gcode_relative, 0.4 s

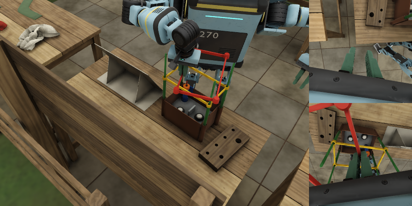R 475 -152 492, -17 2 -98, -15 -99 1, 5. L 352 351 392, 21 -21 -96, -71 -70 0, 24. Base. Camera 1245 -132 1195, -64 -11 -76, -17 99 0

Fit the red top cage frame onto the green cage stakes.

T1 G91 G1 X-16.2 Y13.3 Z-1.7 A0.3 B0.3 C16.7 S0.0
